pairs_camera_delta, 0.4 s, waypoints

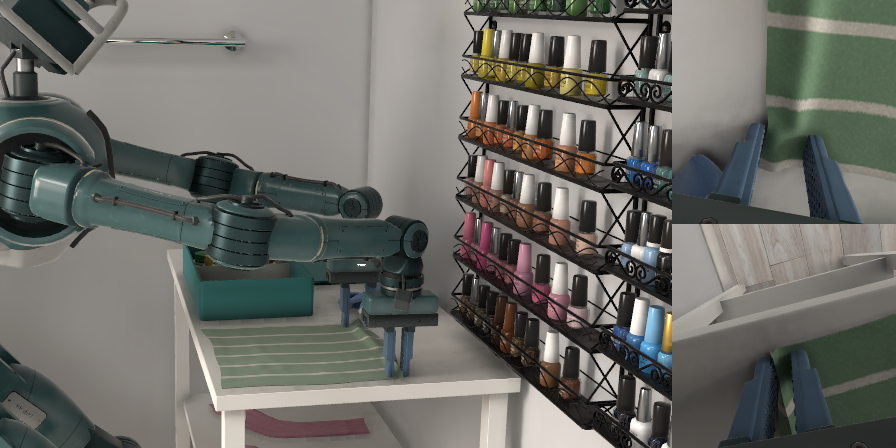R 95 225 1671, -4 98 19, -98 0 -21, 13. L 37 171 1921, -3 98 19, -98 1 -19, 31. Base. Camera 1273, 2 -98 -20

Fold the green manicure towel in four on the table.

R: position x=-8 y=+3 z=-2 rotation rx=+0.2 ry=+0.0 rz=-0.1 grip=-7 | L: position x=-8 y=+2 z=-1 grip=-30 | base forward=+0 left=+0 turn_left=+0.0
